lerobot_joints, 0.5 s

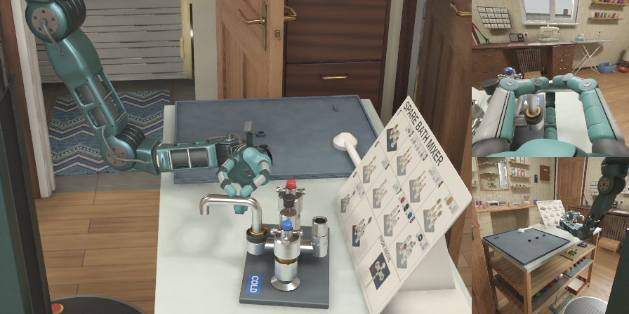R joints 15 17 85 -105 -49 -155, 475 -341 158, -20 -98 0, -85 18 -50, 15, tips 0 -12 146, 11 7 149, -20 11 153. Torso joints 606. Base. Camera 468 -1632 956, 0 88 -48, 100 -1 -1
{"j1.pos": 15.0, "j2.pos": 16.8, "j3.pos": 84.9, "j4.pos": -104.9, "j5.pos": -49.4, "j6.pos": -155.2, "grip.pos": 10, "thumb_x.pos": 0.0, "thumb_y.pos": -12.0, "thumb_z.pos": 146.3, "index_x.pos": 11.4, "index_y.pos": 6.6, "index_z.pos": 149.0, "middle_x.pos": -19.6, "middle_y.pos": 11.3, "middle_z.pos": 152.5, "t1.pos": 605.6, "forward.pos": 0.0, "left.pos": 0.0, "turn_left.pos": 0.0}

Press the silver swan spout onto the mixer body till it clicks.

{"j1.pos": 15.2, "j2.pos": 17.6, "j3.pos": 78.7, "j4.pos": -108.9, "j5.pos": -50.7, "j6.pos": -148.7, "grip.pos": 0, "thumb_x.pos": 0.0, "thumb_y.pos": 1.0, "thumb_z.pos": 138.3, "index_x.pos": -13.1, "index_y.pos": -7.4, "index_z.pos": 129.4, "middle_x.pos": 15.9, "middle_y.pos": -9.2, "middle_z.pos": 126.0, "t1.pos": 605.1, "forward.pos": 0.0, "left.pos": 0.0, "turn_left.pos": 0.0}
